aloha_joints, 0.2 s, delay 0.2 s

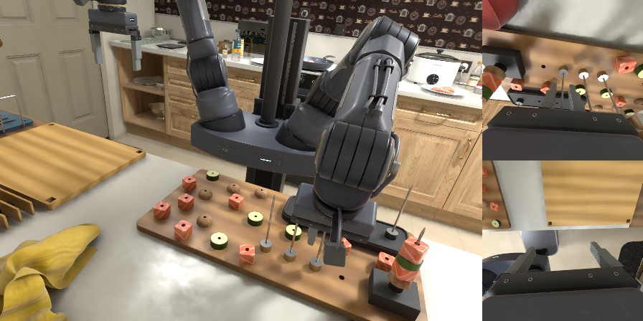R joints -18 -7 -22 103 -23 83 -2, 331 -339 262, 0 0 -100, 0 -100 0, 110. L joints 4 58 2 49 -22 96 4, 556 258 77, -40 0 -92, 0 -100 0, 24. Torso joints 522. Base. Camera 976 228 421, -85 -26 -46, -34 94 9
[0.068, 1.013, 0.044, 0.863, -0.376, 1.683, 0.071, 0.22, -0.314, -0.128, -0.393, 1.792, -0.401, 1.451, -0.030, 1.00, 0.522, 0.000, 0.000, 0.000]

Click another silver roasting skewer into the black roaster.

[0.082, 1.060, 0.037, 0.864, -0.378, 1.642, 0.070, 0.22, -0.315, -0.128, -0.392, 1.792, -0.402, 1.450, -0.030, 1.00, 0.522, 0.000, 0.000, 0.000]
